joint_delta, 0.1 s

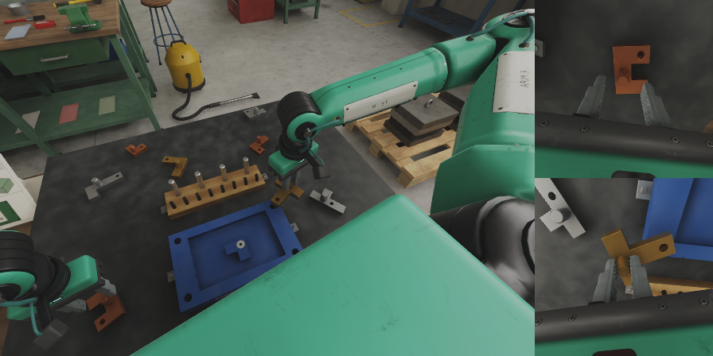R joints 107 63 -118 138 -94 76 -116, 389 -265 100, 1 0 -100, -15 99 0, 17. L joints 88 57 -104 140 -103 81 -96, 365 215 68, 0 0 -100, -1 100 0, 45. Torso joints 650. Base. Camera 119 -39 573, 52 -31 -79, -50 -86 0

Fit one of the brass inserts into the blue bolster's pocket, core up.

R497401517503514477432483 L502501501501503501500500 T498 B500500500
